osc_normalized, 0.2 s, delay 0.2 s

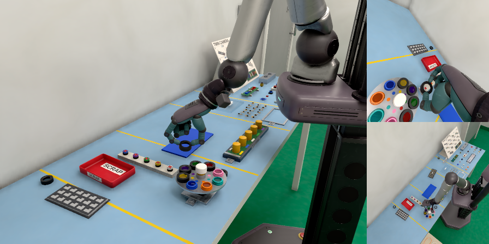R 412 249 126, 3 0 -100, 99 14 3, 18, tips 17 24 107, 17 67 108, 6 45 63, -10 42 56, -22 42 51. Base. Camera 278 955 517, 18 -90 -41, -98 -19 0

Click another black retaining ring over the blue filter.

[-0.035, 0.104, -0.123, 0.000, -0.011, 0.149, 0.96, 0.000, 0.000, 0.000, 0.000, 0.000, 0.000, 0.000, 0.000, 0.000, 0.000, 0.000, 0.000, 0.000, 0.000, 0.000, 0.000, 0.000, 0.000]
